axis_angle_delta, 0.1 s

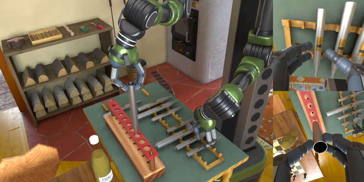R 609 242 352, -8 0 -100, -99 9 8, 14, tips 0 -16 144, 12 15 147, -12 15 147. L 361 311 61, 0 -1 -100, 14 -99 0, 24, tips 0 21 145, 12 -20 146, -12 -20 147. Base. Camera 781 863 767, -24 -79 -56, -93 35 -8

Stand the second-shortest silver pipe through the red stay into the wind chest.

right position: 0.0 0.1 -3.2; rotation: -0.05 0.76 -0.65 0.6; gripper: 0.0; thumb: 0.0 1.6 -0.7; index: 0.0 -1.4 -0.5; middle: 0.0 -1.3 -0.5
left position: 0.0 0.0 -2.4; rotation: 1.00 0.04 -0.03 0.3; gripper: 2.4; thumb: 0.0 0.0 0.0; index: 0.0 0.0 0.0; middle: 0.0 0.0 -0.1
base: 0.0 0.0 0.0
